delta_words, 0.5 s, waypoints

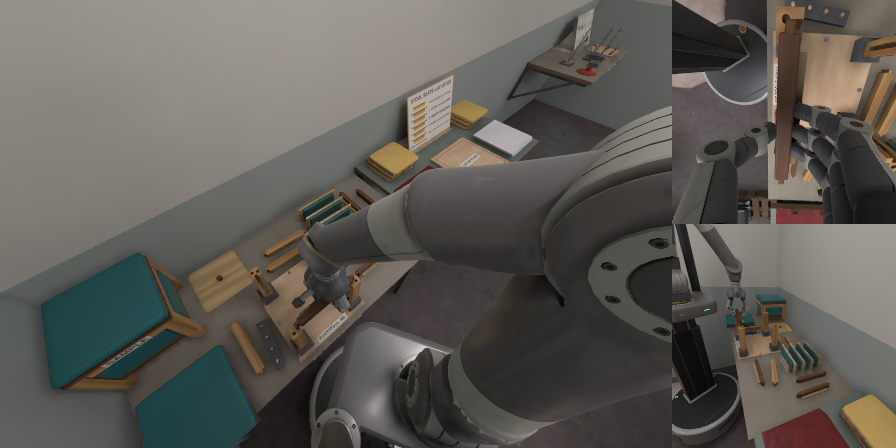R -18 672 226, 1 100 1, -65 0 76, 16, tips 0 -20 175, 30 19 177, 0 19 177, -30 19 177. Base. Head 19 55. Camera 961, 0 81 58, 100 0 0

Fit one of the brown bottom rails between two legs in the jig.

R left 3 down 9 near 1 tipleft 1 close 15t500526488i500486496m500485494r500485495 B500500500
